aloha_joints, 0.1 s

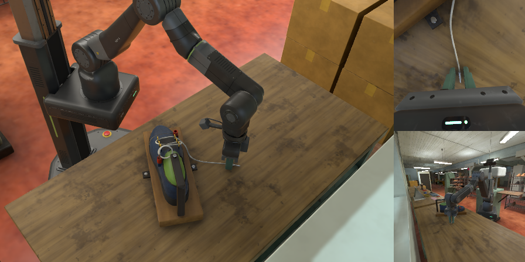R joints 21 52 57 0 71 155, 630 -287 12, 0 0 -100, -7 100 0, 18. Torso joints 378. Camera 699 -1028 946, -16 66 -74, 96 27 3
[0.364, 0.911, 0.992, 0.002, 1.239, 2.705, 0.17, 0.378]

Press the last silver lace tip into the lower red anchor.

[0.365, 0.911, 0.991, 0.003, 1.241, 2.704, 0.00, 0.378]
